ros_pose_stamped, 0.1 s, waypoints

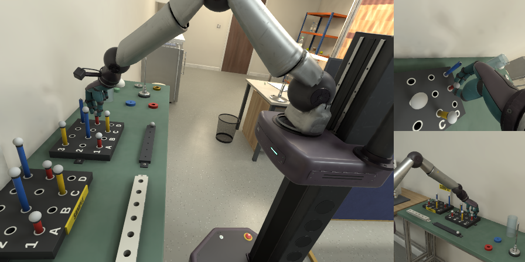R 687 -230 925, 0 0 -100, 70 -71 0, 15, tips 15 32 125, 24 62 126, 7 61 126, -10 43 56, -22 42 51. Base. Camera 455 516 1283, -17 -87 -47, -98 11 15
pose: {position: {x: 0.6869, y: -0.2295, z: 0.9249}, orientation: {x: -0.925, y: -0.380, z: -0.002, w: 0.000}}
gripper: {position: 0.0146}
thumb: {thumb_x: 0.0150, thumb_y: 0.0319, thumb_z: 0.1250}
index: {index_x: 0.0244, index_y: 0.0615, index_z: 0.1258}
middle: {middle_x: 0.0065, middle_y: 0.0615, middle_z: 0.1257}
ring: {ring_x: -0.0105, ring_y: 0.0431, ring_z: 0.0556}
little: {little_x: -0.0222, little_y: 0.0418, little_z: 0.0508}
base: {forward: 0.0000, left: 0.0000, turn_left: 0.000}

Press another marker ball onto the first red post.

pose: {position: {x: 0.6865, y: -0.2294, z: 0.9293}, orientation: {x: -0.924, y: -0.382, z: -0.002, w: -0.001}}
gripper: {position: 0.0273}
thumb: {thumb_x: 0.0150, thumb_y: 0.0236, thumb_z: 0.1241}
index: {index_x: 0.0245, index_y: 0.0709, index_z: 0.1249}
middle: {middle_x: 0.0069, middle_y: 0.0703, middle_z: 0.1248}
ring: {ring_x: -0.0105, ring_y: 0.0421, ring_z: 0.0576}
little: {little_x: -0.0214, little_y: 0.0410, little_z: 0.0515}
base: {forward: 0.0005, left: -0.0009, turn_left: -0.001}
